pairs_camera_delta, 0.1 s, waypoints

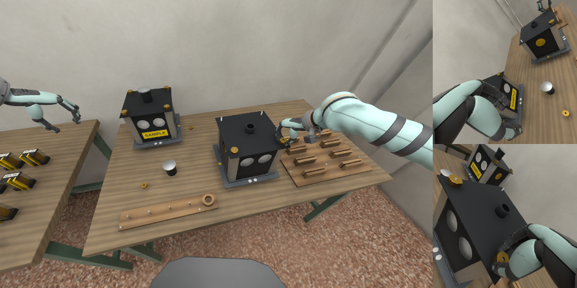R 233 -11 544, 1 68 73, -51 -63 59, 15, tips 12 26 104, 18 52 105, 3 54 105. L -409 -54 421, 0 67 74, -60 59 -54, 36, tips 13 -15 105, 18 -63 106, 3 -64 105. Base. Head 2 42. Camera 1395, 0 -68 -74

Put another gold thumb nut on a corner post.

R: position x=-1 y=+0 z=+1 rotation rx=+0.5 ry=+10.8 rz=+11.5 grip=-14 thumb thumb_x=+2 thumb_y=+15 thumb_z=-5 index index_x=-1 index_y=-7 index_z=-3 middle middle_x=+1 middle_y=-7 middle_z=-3 | L: position x=+0 y=-1 z=+1 rotation rx=+0.1 ry=+0.3 rz=+0.4 grip=+1 thumb thumb_x=+0 thumb_y=-1 thumb_z=+0 index index_x=+0 index_y=+0 index_z=+0 middle middle_x=+0 middle_y=+0 middle_z=+0 | base forward=+0 left=+0 turn_left=+0.0 | head pan=+0.1 tilt=+0.0
